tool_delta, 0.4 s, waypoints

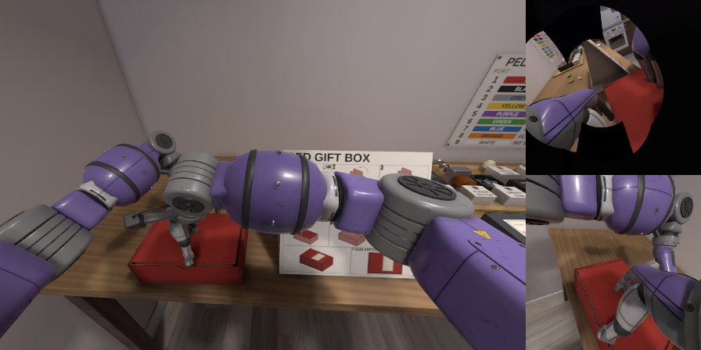R -173 368 260, -4 98 -19, -56 14 82, 50, tips 15 3 124, 15 92 125, 6 44 74, -10 41 66. L -169 412 397, -1 98 -21, -100 0 3, 34, tips 15 -13 125, 15 -80 125, 6 -44 75, -10 -40 66. Base. Head 6 34. Camera 470, 0 56 83, 100 0 0

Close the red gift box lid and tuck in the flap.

R498502512500500500499t500501500i500498501m500500500r500500499 L499500501501500500499t500500500i501500500m500500500r500500499 B500500500
